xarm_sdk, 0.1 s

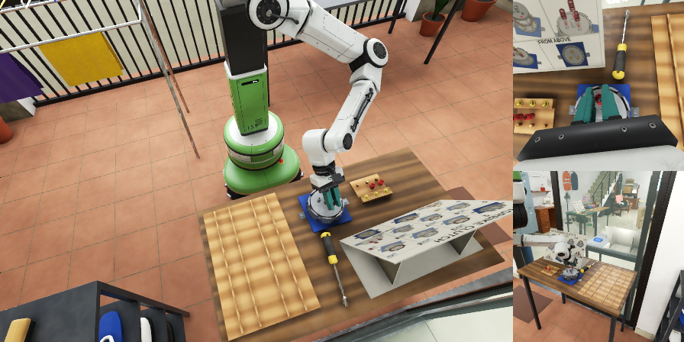R 760 78 102, 58 10 -81, 18 -98 0, 16. Base. Camera 1072 -222 884, -55 10 -83, 28 96 -7
arm.set_servo_cartesian([759.8, 77.7, 102.3, 179.7, -36.2, 10.5])
arm.set_gripper_position(146)
base.move(0.0, 0.0, 0.0)

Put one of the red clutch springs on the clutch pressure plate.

arm.set_servo_cartesian([757.1, 77.2, 98.4, 179.6, -40.0, 10.6])
arm.set_gripper_position(90)
base.move(0.0, -0.1, 0.0)
